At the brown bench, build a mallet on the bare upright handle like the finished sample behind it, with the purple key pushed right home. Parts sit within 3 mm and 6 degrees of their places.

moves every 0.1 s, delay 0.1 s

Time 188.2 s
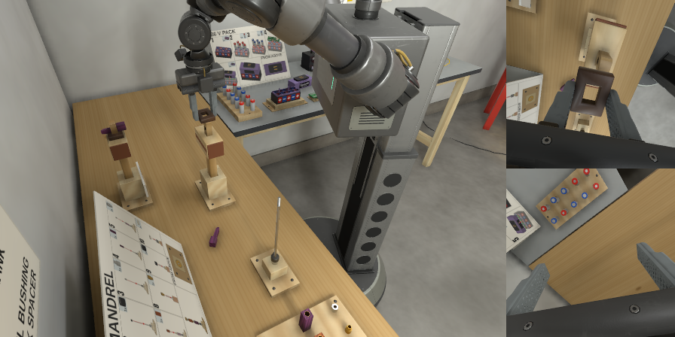C538 R461569579500600500505500400110e525498590 L464600437500600500590500544039e498515386

L500500499501500501500
L500500499
hold
L500500501
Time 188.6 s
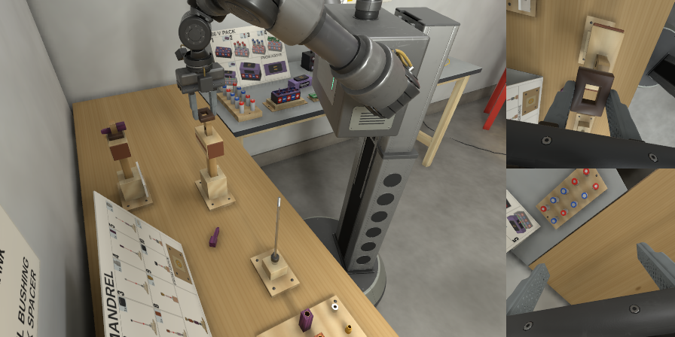C538 R461569579500600500505500400110e525498590 L464600438500600500590500544039e498515386

L501501507
L501503514
L501508514
L501512510
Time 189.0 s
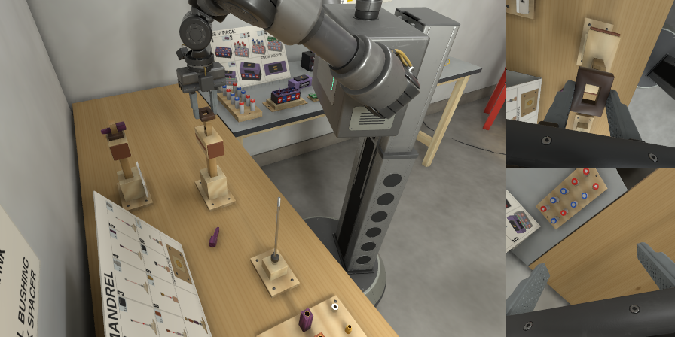C538 R461569579500600500505500400110e525498590 L464601441500600500590500544039e497515389

L501512505
L500511501
L500513499
L500516500
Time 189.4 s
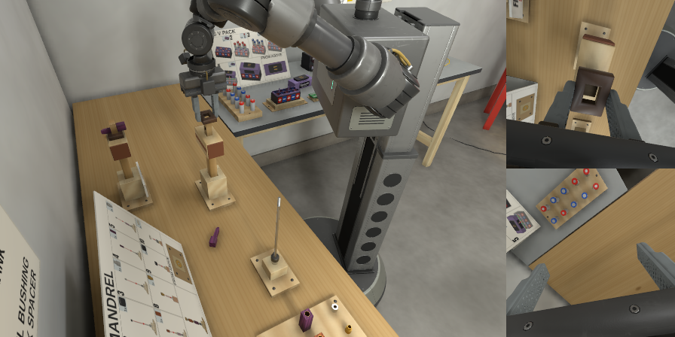C538 R461569579500600500505500400110e525498590 L465606443500600500590500544039e494518391

L500521500
L500524500
L500520500
L500512500e497505502
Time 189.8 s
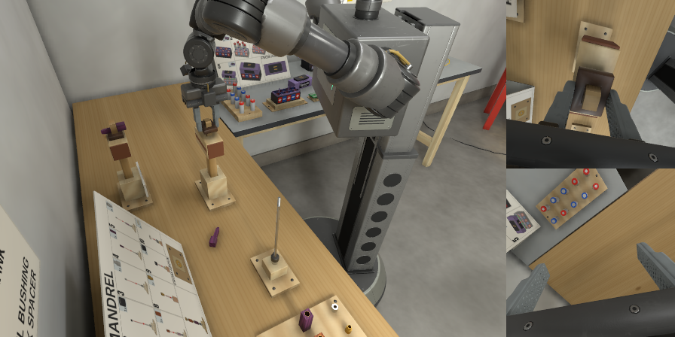C538 R461569579500600500505500400110e525498590 L465614443500600500590500544039e491523390

L501505500
hold
hold
hold
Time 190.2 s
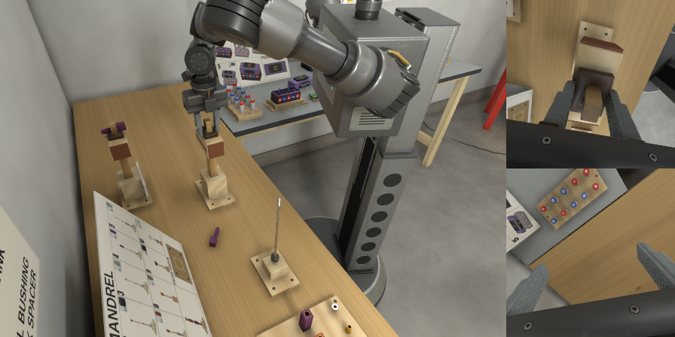C538 R462569579500600500505500400110e525498590 L465617443499600500590501544039e490525391

L499501499500500499523
hold
hold
L501501500
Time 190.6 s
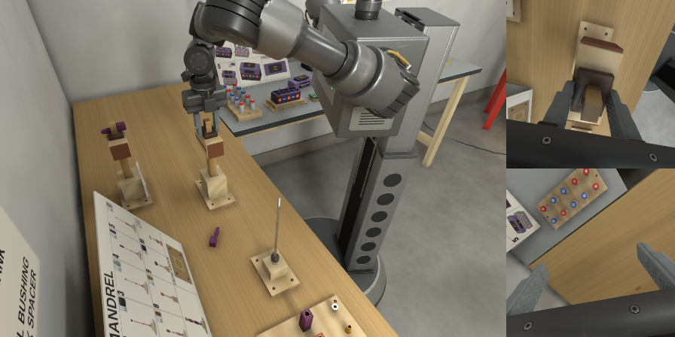C538 R461569579500600500505500400110e525498590 L464617443500600500590500544047e490525391

hold
hold
L500499499
L503495494
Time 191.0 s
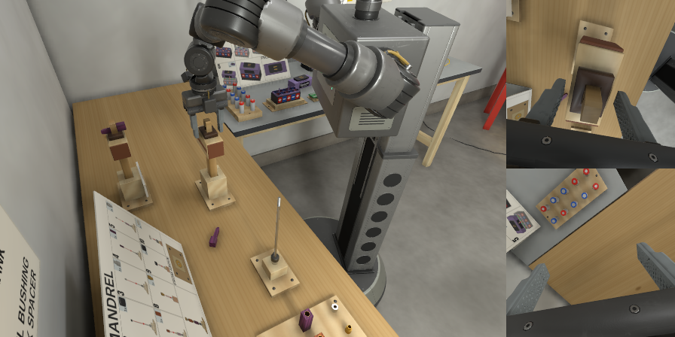C538 R461569579500600500505500400110e525498590 L465617443500600500590500544062e490525391

L506491487
L512487476503504501500
L517486465505508502482
L517495457507511503500
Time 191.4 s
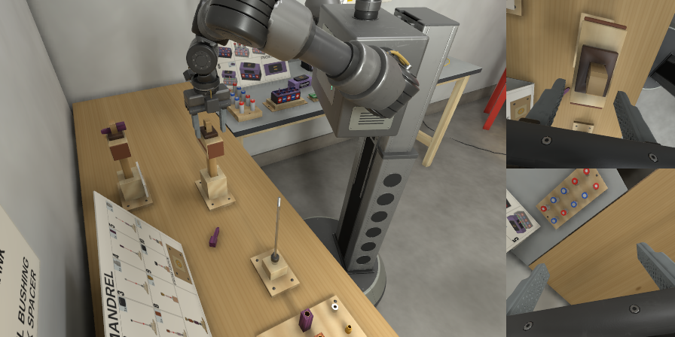C538 R461569579500600500505500400110e525498590 L468614436499600503592500540062e493523384

L513508455508513503500
L507522456509515502500e525525443
L501530458510516502500e524531447
L497534462511516502500
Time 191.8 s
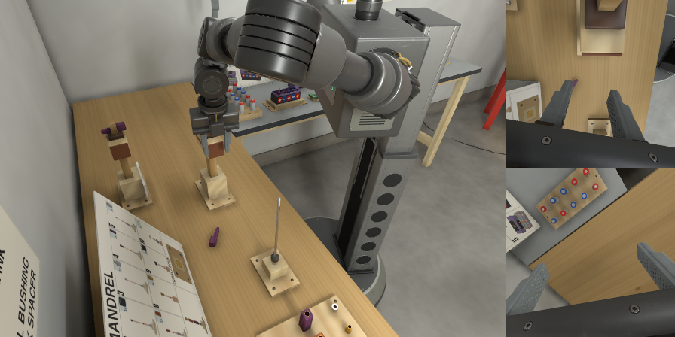C538 R462569578500600500505500400110e525498590 L472618418497599515598500522044e504528360

L496538463511516501500
L495540465510516501500
L494541467510515501500
L494543469510514500500e508539483
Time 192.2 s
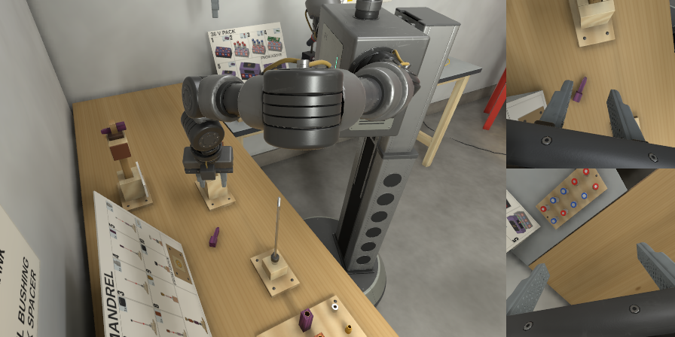C538 R462569579500600500505500400110e525498590 L470634403501595530600500499044e512544343

L494545472508513499500e502538489
L495546475506509500500e498531496
L496544479503505500500
L498535485
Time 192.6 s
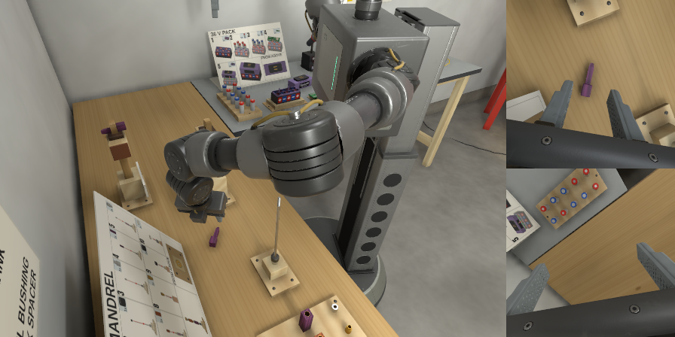C538 R461569579500600500505500400110e525498590 L468653392507591540599500483044e513558338

L499524492
L500511497
L500503499
hold
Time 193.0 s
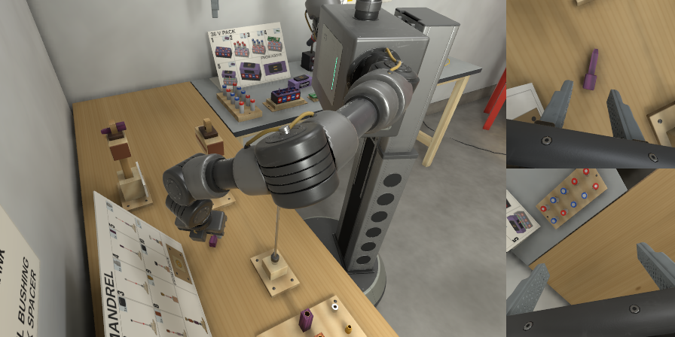C538 R461569579500600500505500400110e525498590 L468661388508591540598500482044e512564339

hold
L501506502
L501514503
L502523505
L501527506
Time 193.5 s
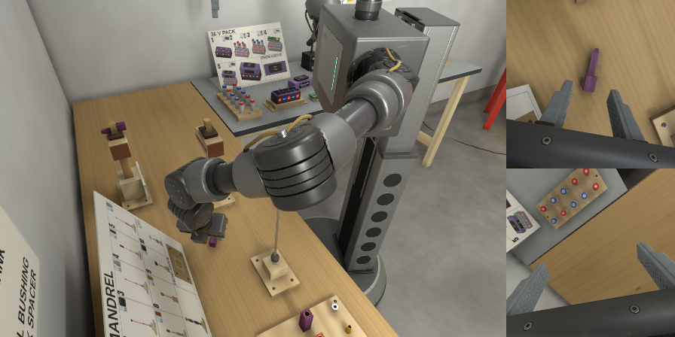C538 R461569579500600500505500400110e525498590 L468665389507591540598500482044e511566339

L502524505
L501517503500500501460
L500509502500500501460
L500504501500500500460
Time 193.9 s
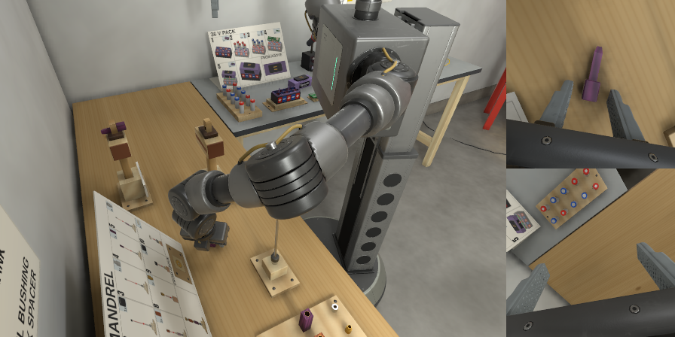C538 R461569579500600500505500400110e525498590 L468674391507591540598500482044e509572341

L500501501500500500460
hold
hold
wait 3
L500493500
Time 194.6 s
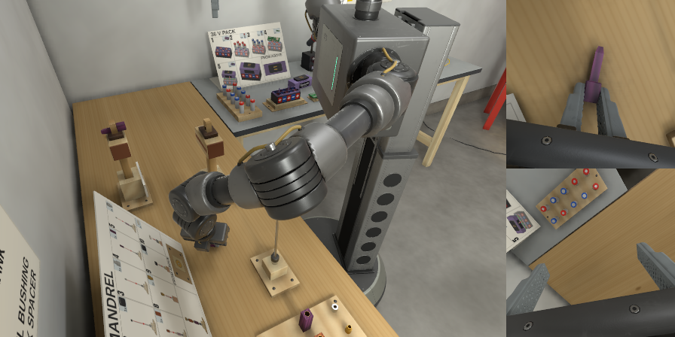C538 R461569579500600500505500400110e525498590 L468675391507591540598500482017e509572341

L500482500
L500466502
L500456504500499500500
L498455506500494500500
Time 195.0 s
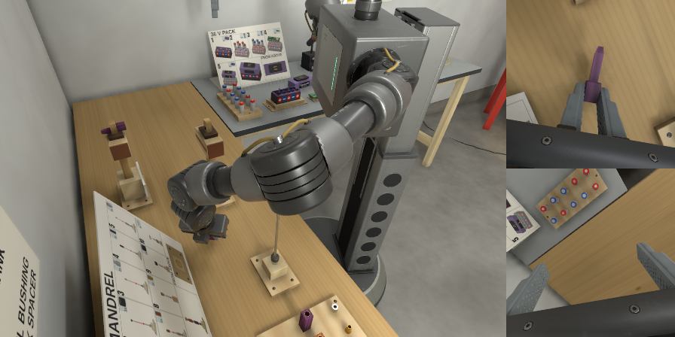C538 R461569579500600500505500400110e525498590 L468665392507591540598501483017e510568340

L497460506500488499500e511479494
L497467506500483499500
L497472506500481500500
L497475506500481500500
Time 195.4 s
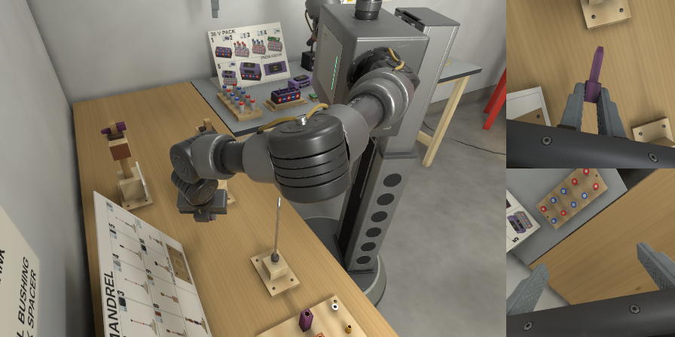C538 R461569579500600500505500400110e525498590 L467649394500591540600500501017e515560337

L497475506500481500500
L497475506500481500500
L498477506500481500500
L497478507500481500500
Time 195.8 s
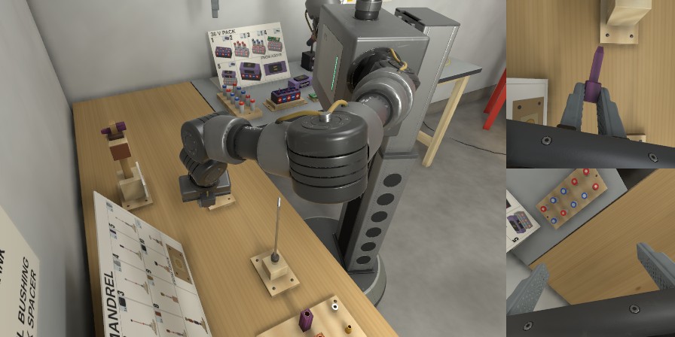C538 R461569579500600500505500400110e525498590 L466639397488591539596500528017e520557334

L498479507500481500500
L498479507500481500500
L498479507501480500500
L498480507500481500500e499485504
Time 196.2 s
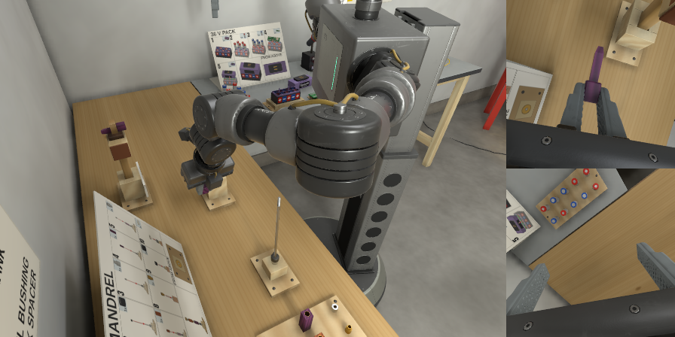C538 R461569579500600500505500400110e525498590 L465630399478591534584500554017e523553333

L499480508500481500500
L499480508500481500500
L499481509500481500500
L499481509500481500500
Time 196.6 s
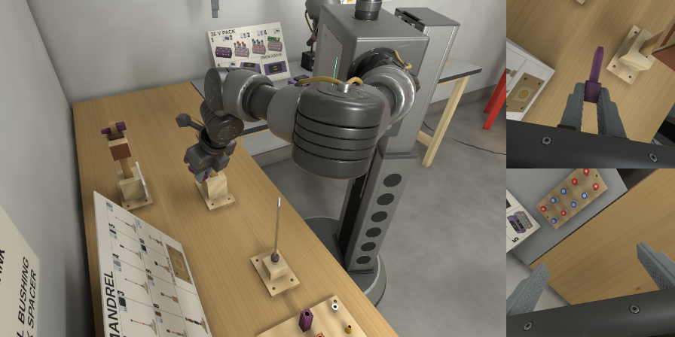C538 R461569579500600500505500400110e525498590 L465622403469591527566500575017e522548335

L500482510500480500500
L501482510500480500500
L502483511500481500500
L503483512500481499500e487473523
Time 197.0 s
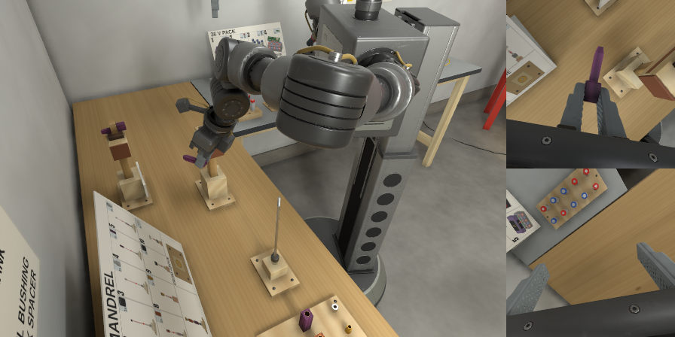C538 R461569579500600500505500400110e525498590 L465614407463591517542500591017e518540340

L503484513500480499500
L504485514499481500500
L505486515499481500500
L507487516500481500500e488469536
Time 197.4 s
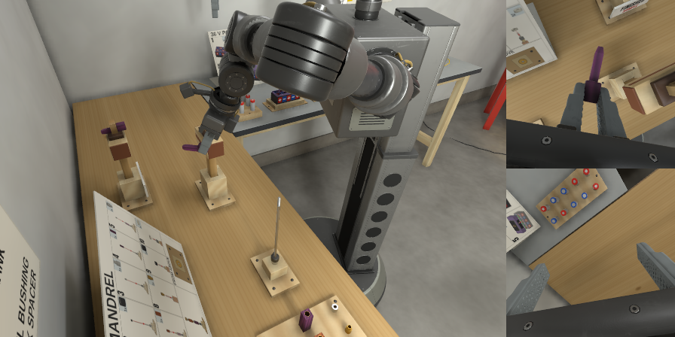C538 R461569579500600500505500400110e525498590 L466608412460591506516500599017e512529351

L508489517500480500500e492464541
L509491518500480500500e493466544
L511493520500481500500e491473544
L512495521500481500500e490478544
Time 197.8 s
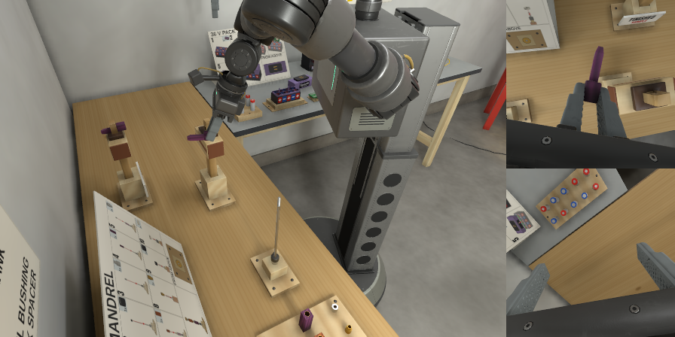C538 R461569579500600500505500400110e525498590 L470604419459591495488500599017e508516367

L513497522500481500500e491480547
L515500524500482499500e497477552
L518503528500483500500e499478557
L520507536500490500500e497487556
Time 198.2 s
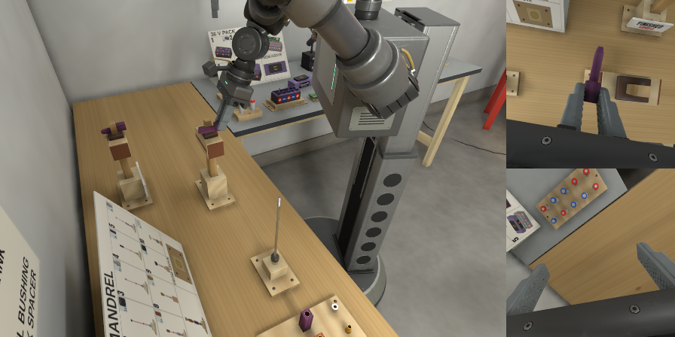C538 R461569579500600500505500400110e525498590 L475603429462591484462500593017e505506387

L520510541e494495553
L515510535e494499542
L510508523
L505505511
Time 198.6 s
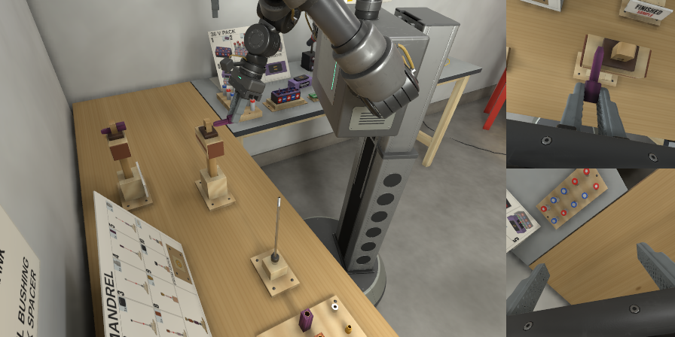C538 R461569579500600500505500400110e525498590 L483607444463591482457501590017e504503409

L502502502501500500500
L500500499
hold
L499500501
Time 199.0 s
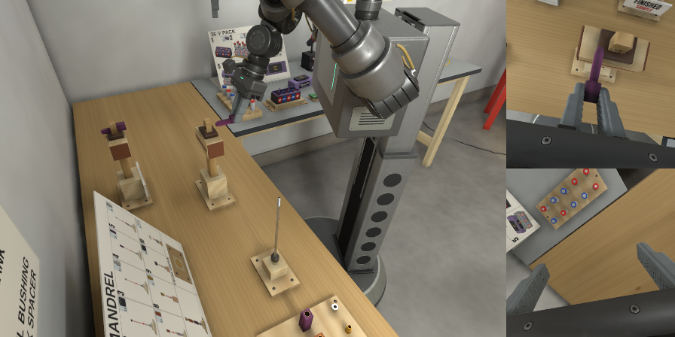C538 R461569579500600500505500400110e525498590 L483607445463591482457500590017e503503412

L497502508500499500500
L495504514
L493508515
L493511512
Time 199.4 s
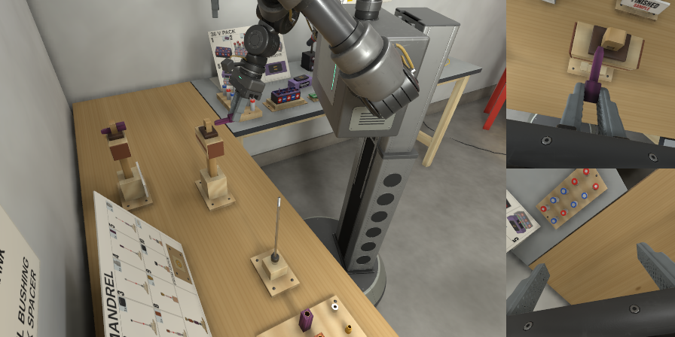C538 R461569579500600500505500400110e525498590 L482609449464591482456500590017e502504415

L494511506
L495509500
L495505497
L493502496
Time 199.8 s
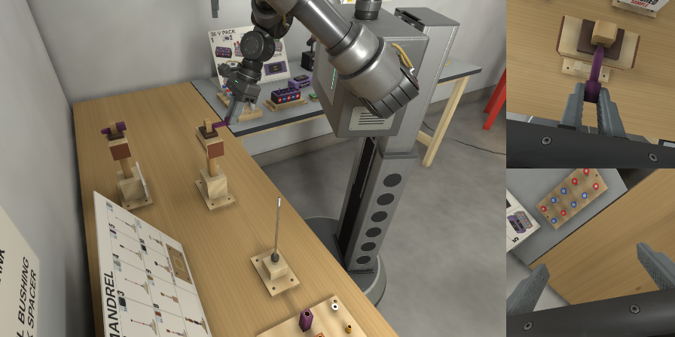C538 R461569579500600500505500400110e525498590 L479613451464591482456500590017e499508419

L490500495
L488500493
L485500492
L483500491
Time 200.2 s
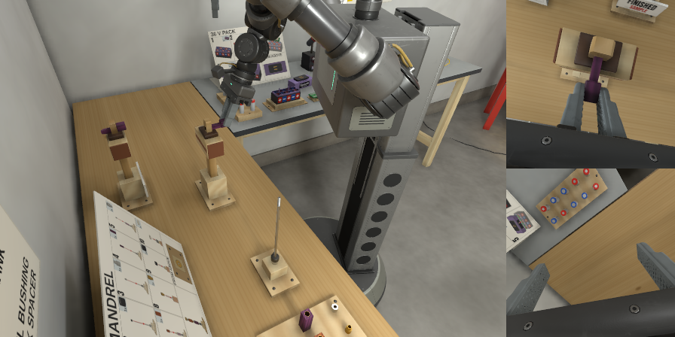C538 R461569579500600500505500400110e525498590 L475613449463591482456500590017e497510415

L485500492e499501492
L488500494
L491500496
L494500497
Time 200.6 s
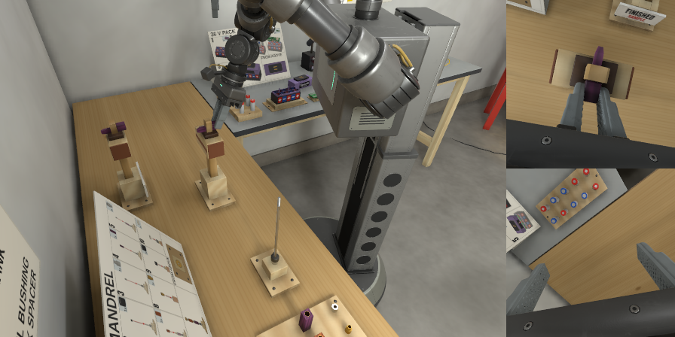C538 R461569579500600500505500400110e525498590 L469613446464591482456500590017e496511412

L497500498
hold
L499500499
L501500500
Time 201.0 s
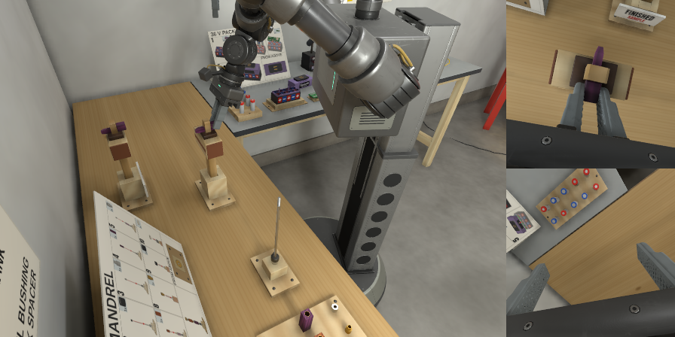C538 R462569579500600500505500400110e525498590 L469613446464592483456500590017e496511410

hold
hold
hold
L500500500500500500523
hold
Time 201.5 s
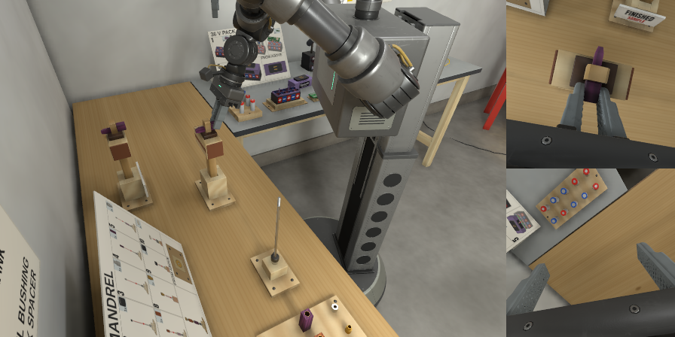C538 R461569579500600500505500400110e525498590 L469613446463591482456500590017e496511411

hold
hold
hold
hold
L501498500
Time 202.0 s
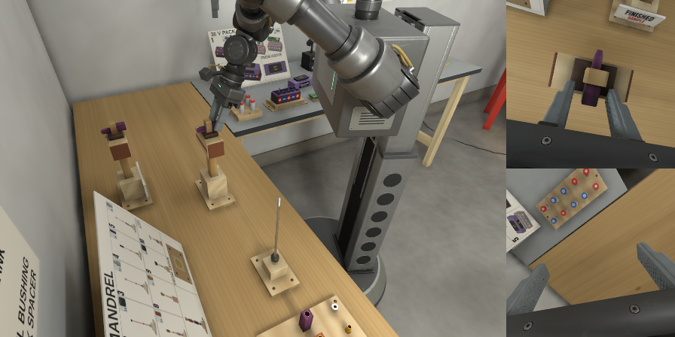C538 R461569579500600500505500400110e525498590 L469613446463591482456500590040e496511411

L503493501
L505485503
L511475505
L517467508
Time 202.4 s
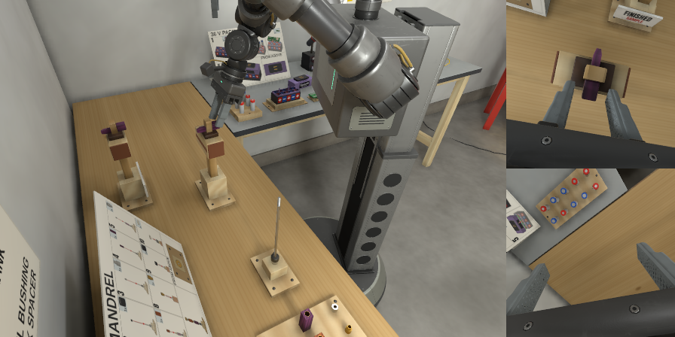C538 R461569579500600500505500400110e525498590 L470609446463591482456500590040e498509411

L524464511
L526466513
L522474511
L514483507e517486504
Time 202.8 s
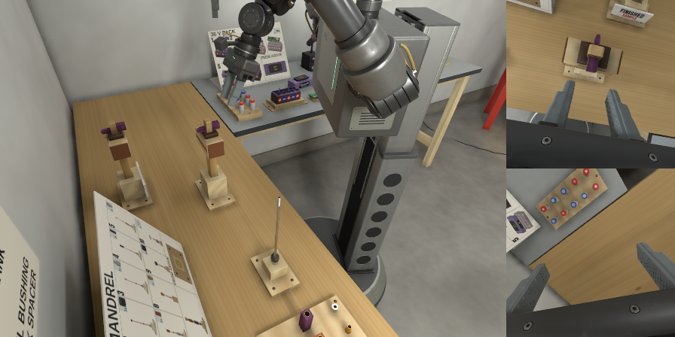C538 R462569579500600500505500400110e524498590 L480595451463591482456500590040e508499411

L506492503
hold
L500500500
hold
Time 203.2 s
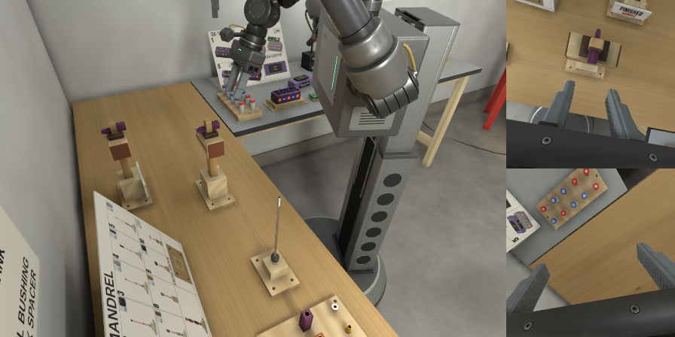C538 R461569579500600500505500400110e525498590 L482592452463591482456500590040e512495412

hold
hold
hold
hold
hold
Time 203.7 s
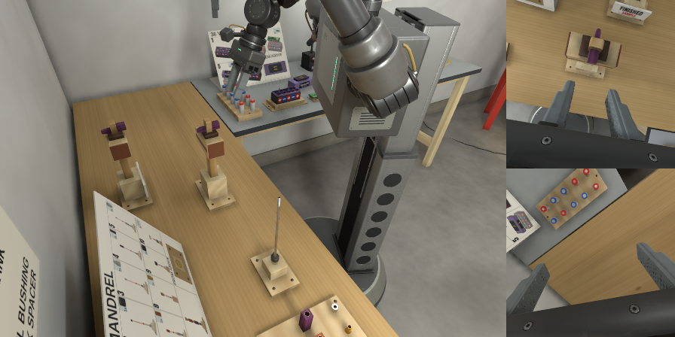C538 R461569579500600500505500400110e525498590 L482592452463591482456500590040e512495412

hold
hold
hold
hold
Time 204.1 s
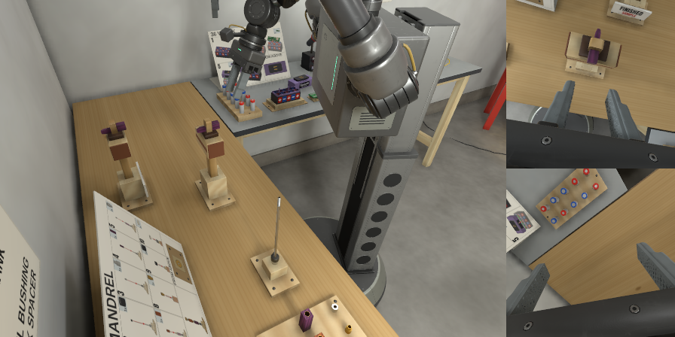C538 R461569579500600500505500400110e525498590 L482592452463591482456500590040e512495412

hold
hold
hold
hold
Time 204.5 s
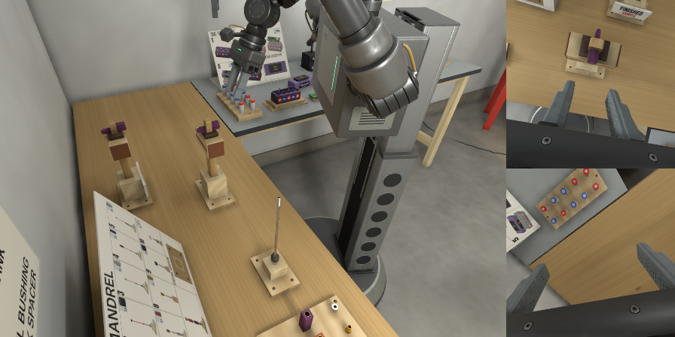C538 R461569579500600500505500400110e525498590 L482592452463591482456500590040e512495412

done
